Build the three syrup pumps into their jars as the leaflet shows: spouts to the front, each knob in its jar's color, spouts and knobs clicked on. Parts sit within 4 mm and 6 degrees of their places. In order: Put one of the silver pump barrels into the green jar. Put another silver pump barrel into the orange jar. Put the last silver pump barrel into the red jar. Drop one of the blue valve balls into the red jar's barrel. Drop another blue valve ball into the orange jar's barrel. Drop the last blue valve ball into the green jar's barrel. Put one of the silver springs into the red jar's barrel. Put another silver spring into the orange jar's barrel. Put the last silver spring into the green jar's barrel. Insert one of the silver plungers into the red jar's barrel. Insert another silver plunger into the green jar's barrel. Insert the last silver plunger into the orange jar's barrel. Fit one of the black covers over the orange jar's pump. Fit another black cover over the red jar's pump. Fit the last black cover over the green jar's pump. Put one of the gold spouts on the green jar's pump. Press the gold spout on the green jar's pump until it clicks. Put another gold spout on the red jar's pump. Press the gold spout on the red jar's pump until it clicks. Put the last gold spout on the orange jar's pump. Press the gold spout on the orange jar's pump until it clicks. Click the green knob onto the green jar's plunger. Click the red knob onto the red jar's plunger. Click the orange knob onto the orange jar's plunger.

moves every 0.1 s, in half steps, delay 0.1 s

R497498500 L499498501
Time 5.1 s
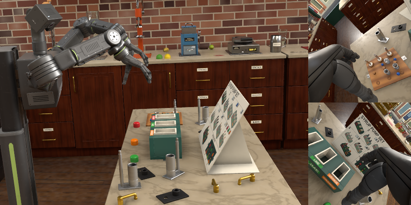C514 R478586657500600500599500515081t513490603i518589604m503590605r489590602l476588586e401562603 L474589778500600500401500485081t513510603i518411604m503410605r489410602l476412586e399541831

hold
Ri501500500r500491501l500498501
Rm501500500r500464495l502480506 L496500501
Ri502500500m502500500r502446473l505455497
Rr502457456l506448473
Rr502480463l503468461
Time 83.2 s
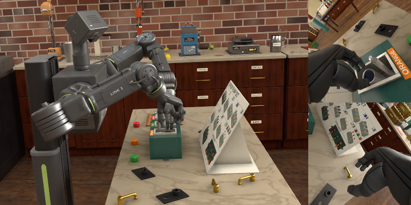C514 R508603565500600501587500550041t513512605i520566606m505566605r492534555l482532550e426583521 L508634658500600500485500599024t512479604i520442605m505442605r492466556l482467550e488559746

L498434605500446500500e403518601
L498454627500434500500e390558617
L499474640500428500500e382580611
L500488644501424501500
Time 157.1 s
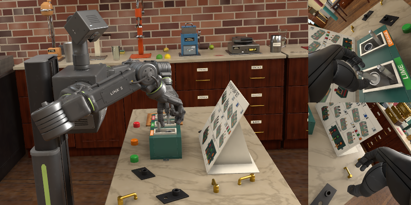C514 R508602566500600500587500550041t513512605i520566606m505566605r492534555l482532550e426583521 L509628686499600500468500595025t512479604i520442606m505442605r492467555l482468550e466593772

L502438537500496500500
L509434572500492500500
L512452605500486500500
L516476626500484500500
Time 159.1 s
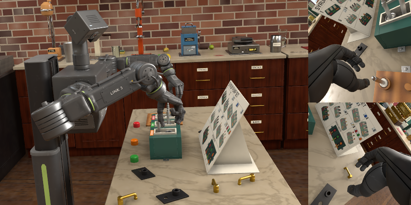C514 R508602566500600500587500550041t513512605i520566606m505566605r492534555l482532550e426583521 L520631763499600500438500579025t512479604i520442606m505442605r492466556l482468550e435587780

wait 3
L499498499
hold
hold
L499514499
L497532497500498497500
L497552497
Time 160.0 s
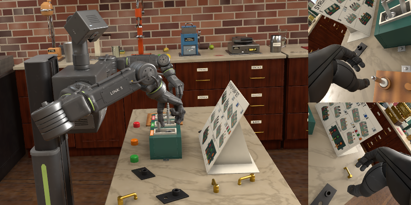C514 R508602566500600500587500550041t513512605i520566606m505566605r492534555l482532550e426583521 L520632763499600500438499579025t512479604i520442606m505442605r492466556l482468550e435587780

L496564499
L497560500
L499550501
L499530501
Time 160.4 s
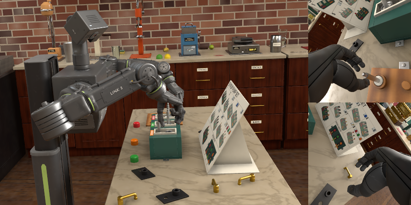C514 R508602566500600500587500550041t513512605i520566606m505566605r492534555l482532550e426583521 L520642762500600500438500578025t512479604i520442606m505442605r492466556l482468550e435588780

hold
hold
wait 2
L499498499t500495500i500507499m500504500
hold
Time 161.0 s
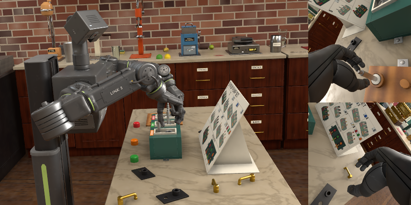C514 R508602566500600500587500550041t513512605i520566606m505566605r492534555l482532550e426583521 L520645763500600500438500578025t512479604i520442606m505442605r492466556l482468550e435588780

Lt500495500i500506500m500504500
Lt500495500i500504500m500505500
Lt500496500i500504500
Lt500496500i500505500m500505500
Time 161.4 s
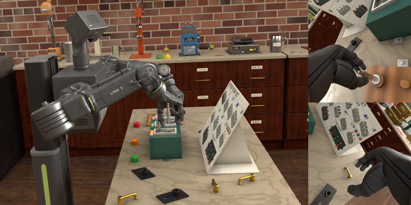C514 R508602566500600500587500550041t513512605i520566606m505566605r492534555l482532550e426583521 L520645763500600500438500578013t513474605i520449605m505447605r492466556l482468550e435588780

Lt500495500i500505500m500505500
Lt500500499i500501500m500505500
Lm500505500
Lt501494498i499503499m500501499
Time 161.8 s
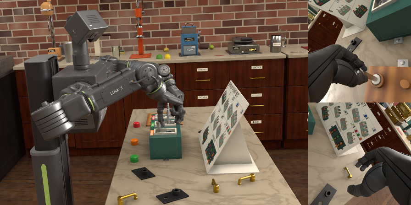C514 R508602566500600500587500550041t513512605i520566606m505566605r492534555l482532550e426583521 L520645763500600500438500578006t512471605i521453606m505453606r492466556l482468550e435588780

Lt501488497i499506498m500501498r500500498l500499498
Lt501490498i499505499m500500499l500500498
Lm500502499r500500497
Lt501494498l500500498
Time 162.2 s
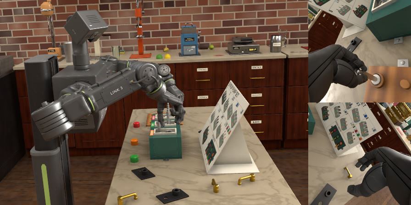C514 R508602566500600500587500550041t513512605i520566606m505566605r492534555l482532550e426583521 L520645763500600500438500578004t512470604i521453606m505452605r492466554l482467549e435588780

Lr500500498
Lm500503498r500500498l501499498
hold
hold
L497478500r500499499l500499499
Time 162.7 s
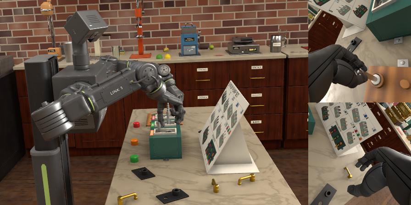C514 R508602566500600500587500550041t513512605i520566606m505566605r492534555l482532550e426583521 L520645763500600500438500578005t512470604i520453606m505453605r492466551l483467546e435588780

L497454500
L497420497
L497394491
L495378477t501492498i499505498r500499499l500500499
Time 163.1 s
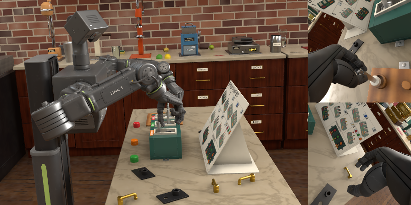C514 R508602566500600500587500550041t513512605i520566606m505566605r492534555l482532550e426583521 L520639762501600500438500578005t512470604i520453606m505453605r492465550l482466545e434587780

L494372462500502500500t501491498i498506498m500503499
L491380439500504500500r500499498l500500499
L489392419l500500499
L486410399499506501500t501491497i499507497r499499498
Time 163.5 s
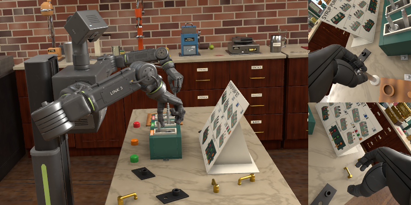C514 R508602566500600500587500550041t513512605i520566606m505566605r492534555l482532550e426583521 L520619757501600501438500579004t512470605i520453606m505452605r492465549l482466544e434586780

L485426387l500499499
L485444375499508501500
L484458368
L484468365499508499500
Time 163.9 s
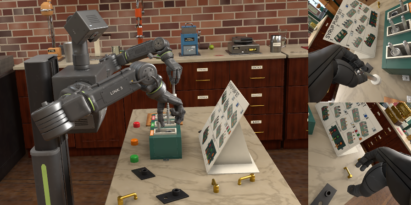C514 R508602566500600500587500550041t513512605i520566606m505566605r492534555l482532550e426583521 L518606739500600501440500580004t512470604i521454605m505452605r491464547l482465543e439586780

L483474364499508499500
L481478362497508500500e575504480
L481480362497506500500e582498476
L483480361497506500500e590486469
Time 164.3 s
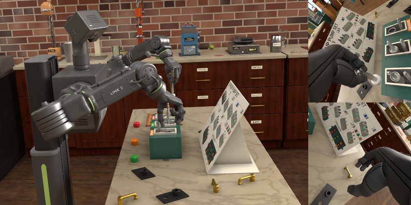C514 R508602566500600500587500550041t513512605i520566606m505566605r492534555l482532550e426583521 L515601714500600501444500583004t512470604i521454605m505452605r491464547l482465543e454587777

L483480361497508500500e591468462
L483482364e591456454
L483486367500508500500e587446449
L483494370e586448442
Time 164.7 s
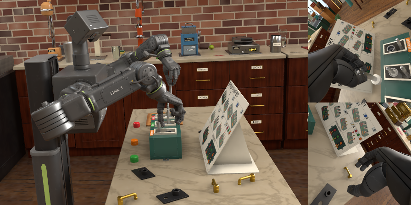C514 R508602566500600500587500550041t513512605i520566606m505566605r492534555l482532550e426583521 L513598694500600500447500585004t512470604i521454605m505452605r491464547l482465543e465584772

L484504374499506499500t503491497m500504498e583456436
L484520382497506500500e578474436
L486534394497506500500e570486438
L489554411
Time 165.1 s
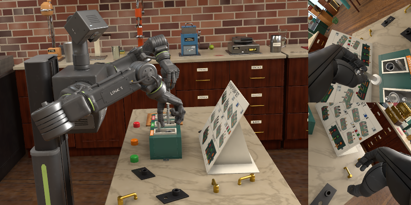C514 R508602566500600500587500550041t513512605i520566606m505566605r492534555l482532550e426583521 L510598673500600501450500586004t512470604i521454605m505453605r491464547l482465543e479576762

L491568431497504500500
L494582453
L495586474
L496578490
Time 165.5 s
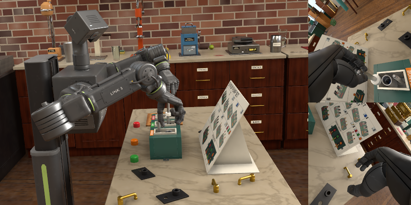C514 R508603565500600500587500550041t513512605i520566606m505566605r492534555l482532550e426583521 L509608660500600500452500588004t513470604i521454605m505453605r491464547l482465543e488578754

L497564497
L497540500
hold
hold
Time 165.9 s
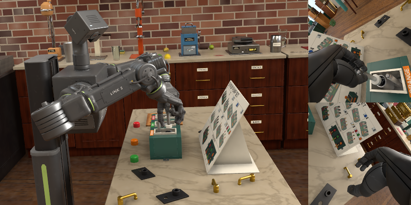C514 R508602566500600500587500550041t513512605i520566606m505566605r492534555l482532550e425583521 L508620658500600500452500588004t513470604i521454605m505453605r491464547l482465543e489583753

hold
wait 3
L499500504
hold
hold
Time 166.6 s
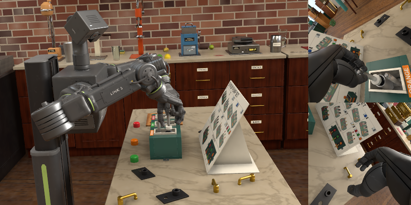C514 R508603566500600501587500550041t513512605i520566606m505566605r492534555l482532550e426583521 L508620658500600500452500588004t513470604i521454605m505453605r491464547l482465543e489584754

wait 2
L497502503
L497506500500500503500
L497510500
L497512500
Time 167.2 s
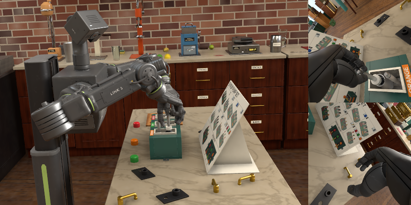C514 R508603566500600501587500550041t513512605i520566606m505566605r492534555l482532550e426583521 L508621658500600500452500588004t513470604i521454605m505453605r491464547l482465543e489584754

L497512500
L497512500
L499514501
L497514503
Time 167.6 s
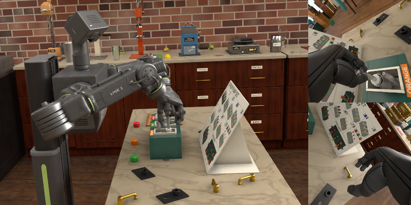C514 R508603566500600501587500550041t513512605i520566606m505566605r492534555l482532550e426583521 L508623658499600500452500588004t513470604i521454605m505453605r491464547l482465543e489585754

L497514503
L497514503
L499514501
L499512501
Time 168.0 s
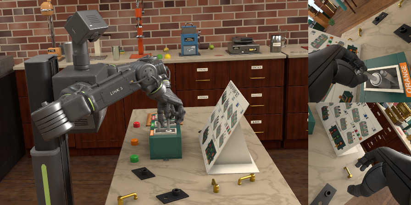C514 R508603566500600501587500550041t513512605i520566606m505566605r492534555l482532550e426583521 L508626658499600500452500588004t513470604i521454605m505453605r491464547l482465543e489587754

hold
hold
hold
L497500503t502492498m500503499
